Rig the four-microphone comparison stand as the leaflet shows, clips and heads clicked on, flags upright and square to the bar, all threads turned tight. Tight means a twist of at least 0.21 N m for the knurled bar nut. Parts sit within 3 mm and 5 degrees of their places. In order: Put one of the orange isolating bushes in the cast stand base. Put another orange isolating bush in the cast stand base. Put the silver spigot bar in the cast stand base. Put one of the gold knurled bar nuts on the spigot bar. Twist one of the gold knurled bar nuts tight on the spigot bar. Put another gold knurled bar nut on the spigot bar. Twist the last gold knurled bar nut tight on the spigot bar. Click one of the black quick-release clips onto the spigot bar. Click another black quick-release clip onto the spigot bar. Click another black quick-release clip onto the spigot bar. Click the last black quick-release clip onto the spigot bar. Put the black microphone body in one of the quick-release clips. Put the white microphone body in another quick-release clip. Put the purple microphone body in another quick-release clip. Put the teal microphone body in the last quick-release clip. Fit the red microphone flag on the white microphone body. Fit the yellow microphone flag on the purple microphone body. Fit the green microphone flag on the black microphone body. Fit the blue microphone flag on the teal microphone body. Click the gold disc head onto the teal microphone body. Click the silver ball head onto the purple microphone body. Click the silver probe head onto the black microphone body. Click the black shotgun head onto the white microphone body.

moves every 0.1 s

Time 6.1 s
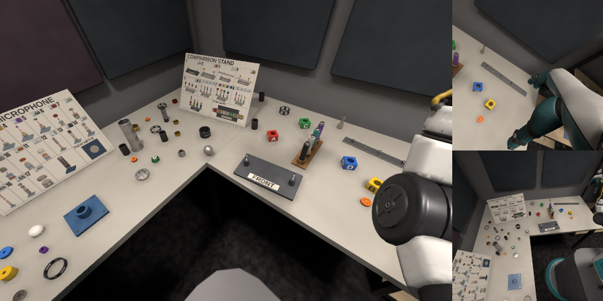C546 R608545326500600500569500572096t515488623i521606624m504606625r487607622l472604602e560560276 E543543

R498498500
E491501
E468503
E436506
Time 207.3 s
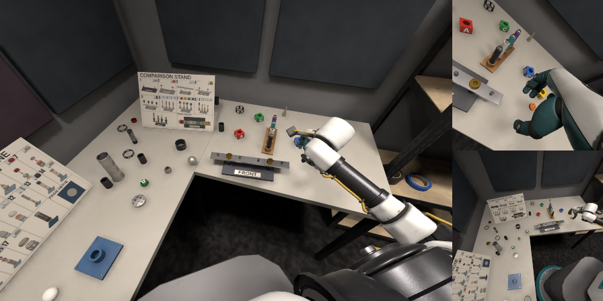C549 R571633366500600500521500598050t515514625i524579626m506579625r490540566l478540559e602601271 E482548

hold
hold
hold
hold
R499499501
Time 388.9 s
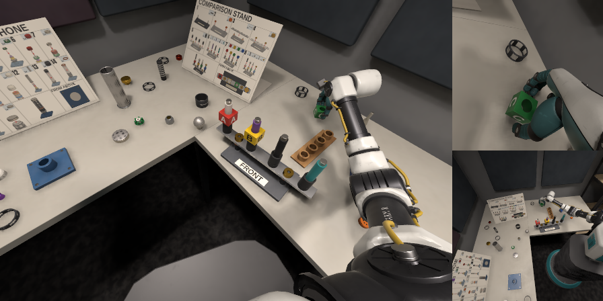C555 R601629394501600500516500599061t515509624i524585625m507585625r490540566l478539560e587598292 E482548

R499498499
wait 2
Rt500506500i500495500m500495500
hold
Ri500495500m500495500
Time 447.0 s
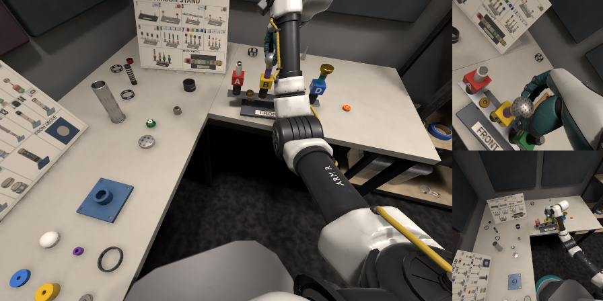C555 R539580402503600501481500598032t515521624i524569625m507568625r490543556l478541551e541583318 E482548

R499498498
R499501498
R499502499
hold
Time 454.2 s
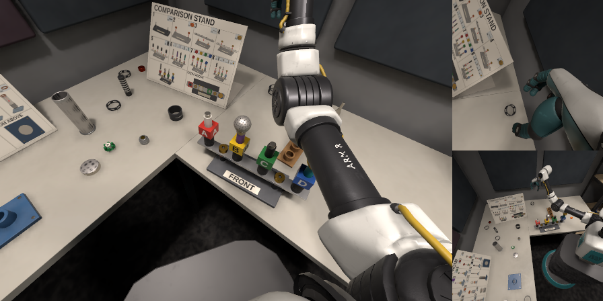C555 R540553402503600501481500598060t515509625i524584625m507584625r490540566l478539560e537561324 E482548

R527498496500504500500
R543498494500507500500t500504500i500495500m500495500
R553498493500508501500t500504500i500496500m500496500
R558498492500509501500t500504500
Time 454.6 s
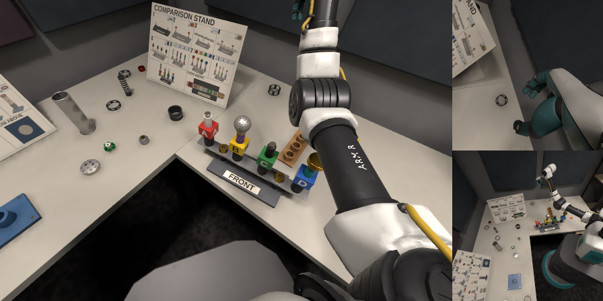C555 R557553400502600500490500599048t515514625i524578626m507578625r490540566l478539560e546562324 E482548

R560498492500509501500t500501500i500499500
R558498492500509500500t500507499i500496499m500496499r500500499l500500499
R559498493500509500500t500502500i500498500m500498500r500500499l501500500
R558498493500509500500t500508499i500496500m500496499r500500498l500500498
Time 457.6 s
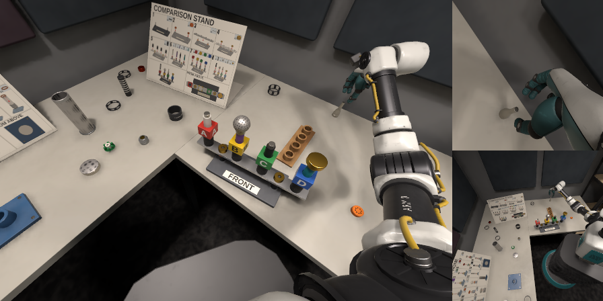C555 R617609394500600500522500598044t515517624i524576625m507576625r490540566l478539560e593585296 E482548

R499506499
R499515498501500500500
R498522498
R499521498
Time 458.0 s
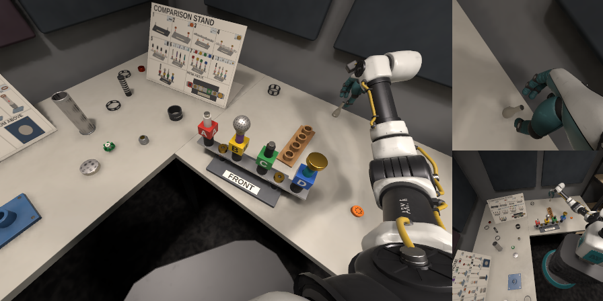C555 R617616394500600500521500598044t515517624i524576625m507576625r490540566l478539560e593587295 E482548

R499521499
R499521499
R499522498
R499522498
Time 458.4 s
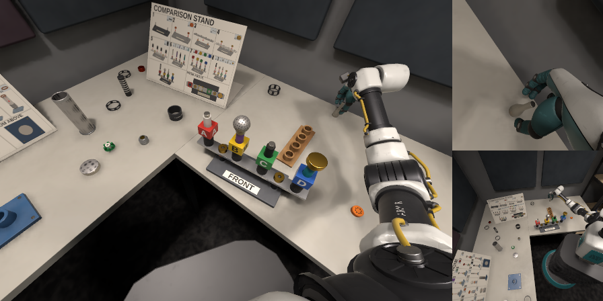C555 R617625394500600500521500598044t515517624i524576625m507576625r490540566l478539560e592590294 E482548

R500520498
R499517499
R499509499
hold
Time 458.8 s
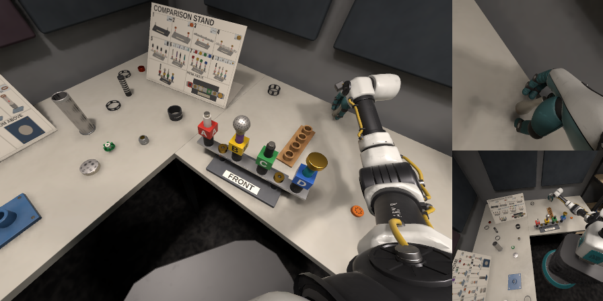C555 R617631394500600500521500598044t515517624i524576625m507576625r490540566l478539560e591593293 E482548

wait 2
Rt500505500i500496500m500496500
R499498498
Rt500505500i500496500m500496500
Rt500504500i500496500m500496500
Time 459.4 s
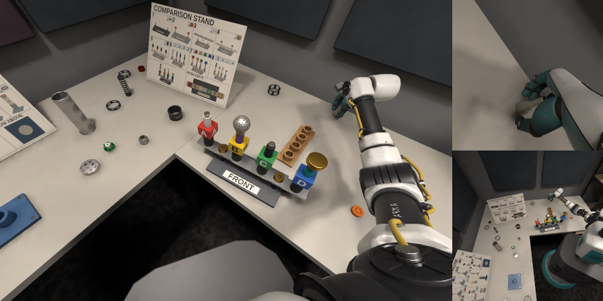C555 R617631394500600500521500598036t515522624i524572625m507572625r490540566l478539560e591593293 E482548

Rt500503500i500496500m500496500
Rt500503500i500496500m500496500
Rt500503500i500496500m500496500
Rt500504500i500496500m500496500
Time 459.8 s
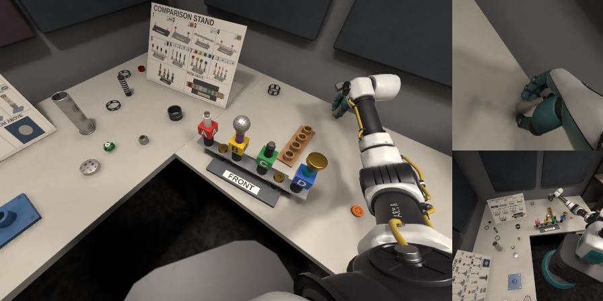C555 R617631394500600500521500598028t515525624i524567625m506568625r490540566l478539560e591593293 E482548

Ri500496500m500496500
Rt500504500i500496500m500496500
Rt500504500i500496500m500496500
Rt500499500i500498500m500496500
Rt500508498i499497499m500497499r500500499l501500499
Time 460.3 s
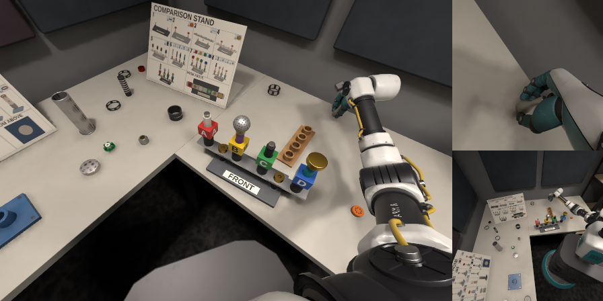C555 R617631394500600501521499598020t515528625i524563625m507563625r490540566l478539560e591593293 E482548

Rt501518494i499493497m499493496r500500497l501500497
Rt502527490i498489496m499490495
Rt502525491r500500497
R499496499i498488497m500489496r500500497l501500497
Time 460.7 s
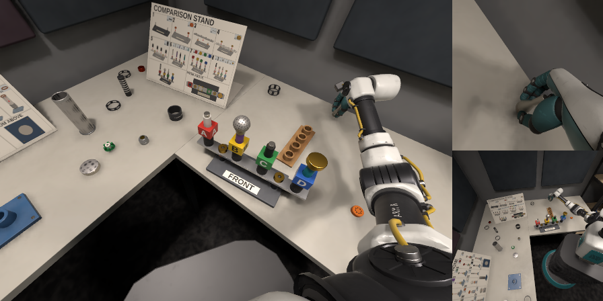C555 R617631394500600500522500598017t515531624i524563625m506563625r490540563l479539557e591593293 E482548

R499494499i498488496
R499487498m500489495r500500497
R499479498r500500497l500500498
R492473495500498500500
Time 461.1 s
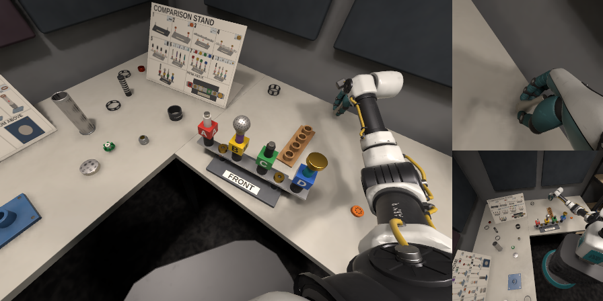C555 R617628394500600501522499598017t515530624i524562625m506562625r490540560l479539554e592592293 E482548

R477472490500493500500
R462475484500488500500r500501498l500501498
R450477480500484500500
R444480478500483500500
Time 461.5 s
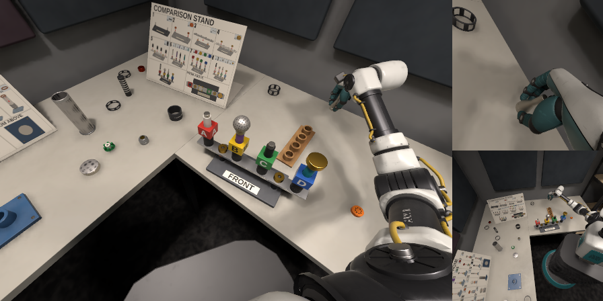C555 R605619390500600501509499600017t515530624i524562625m506562625r491541557l479540552e598591287 E482548

R442480477499482501500t503523492r499501499l500501499
R441480477499481501500
R442479477499480501500
R443479478500479501500r500502499l500501500
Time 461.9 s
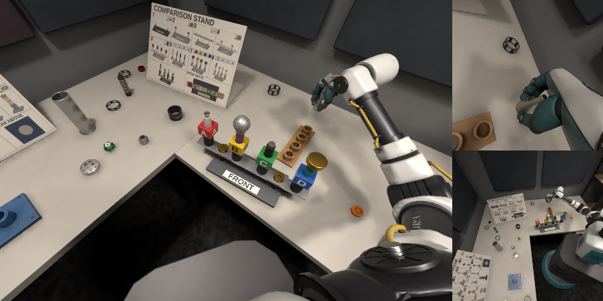C555 R584612382500600500485500599017t515530624i524562625m507562625r490542556l478541551e602590283 E482548

R446479480500479501500
R451479483500478500500
R454479485500478500500
R459479487500478500500
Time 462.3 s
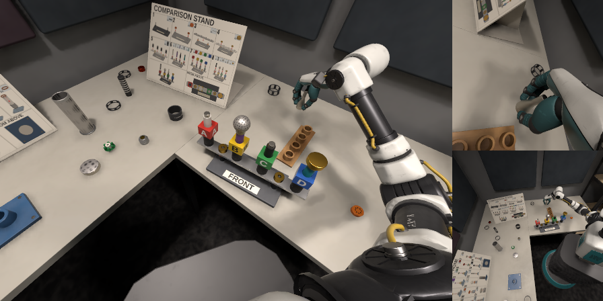C555 R565604375501600501457500591017t515530624i524562625m507562625r490543556l478542551e598592286 E482548

R463480488499478501500
R466481487499477501500
R469481485500478501500
R472481482500478500500
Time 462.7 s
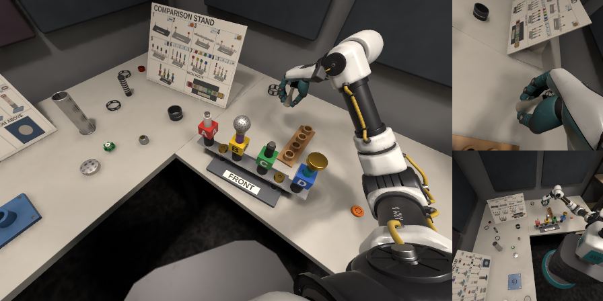C555 R552598371500600500433500574017t515530624i524562625m507562625r490543556l478542551e592594291 E482548

R475481479500478500500
R478482475500478500500
R480482471500479500500
R482482467500478500500
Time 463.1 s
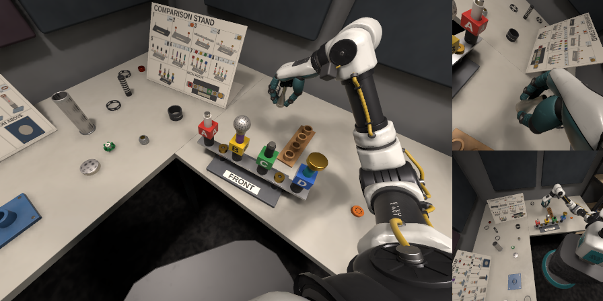C555 R543592362500600500415500552017t515530624i524562625m507562625r490543556l478542551e591592294 E482548

R484482463499478500500
R485482461499478501500
R486482459499478501500
R487483458500478501500
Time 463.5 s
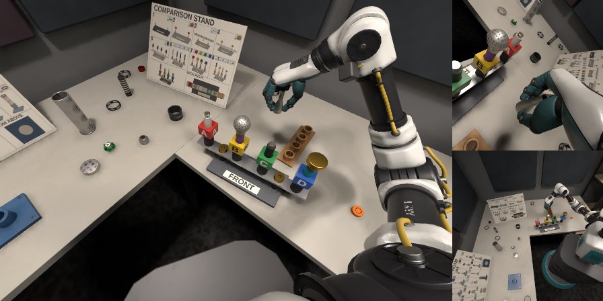C555 R537585348500600500403500525017t515530624i524562625m507562625r490543556l478542551e596586293 E482548

R488483458500478500500
R488483458499479500500
R487482458499479500500
R487483458499479500500
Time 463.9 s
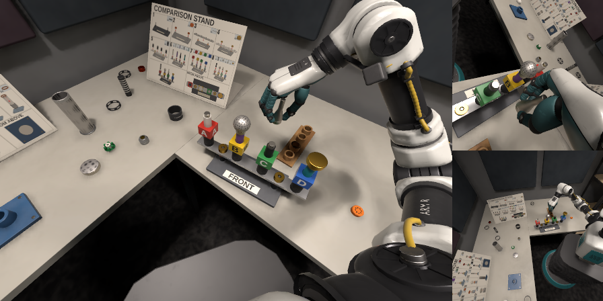C555 R533580332500600500400500497017t515530624i524562625m507562625r490543556l478542551e601580292 E482548

R487483458499478500500
R489492464499481500500
R492506476499487501500
R496513487499494501500
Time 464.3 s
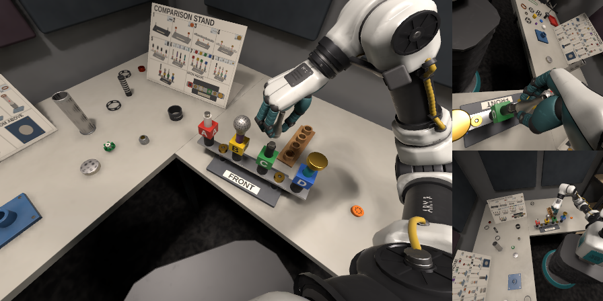C555 R529577319500600500404500472017t515530624i524562625m507562625r490543556l478542551e601578293 E482548

R498509494
R498501498500500500500
hold
R498498500
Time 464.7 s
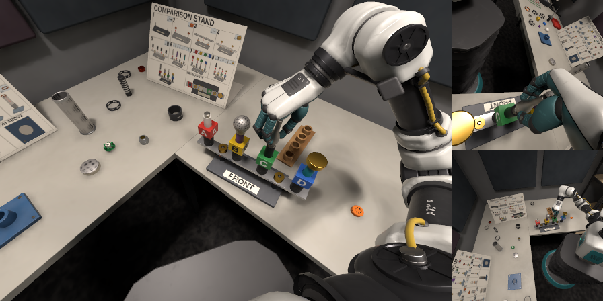C555 R528580318500600500404500470017t515530624i524562625m507562625r490543556l478542551e602578291 E482548

hold
hold
R499499499
hold
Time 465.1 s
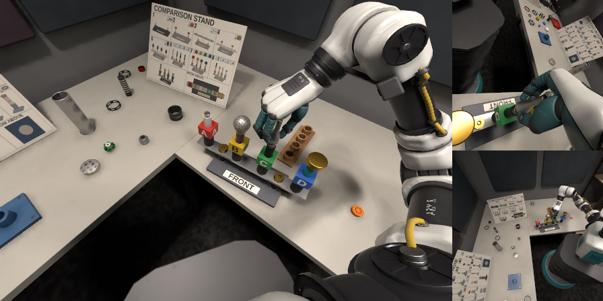C555 R529580318500600500404500471017t515530624i524562625m507562625r490543556l478542551e602578291 E482548

hold
hold
R500500500499500501500
R501502500498500502500
R501504500
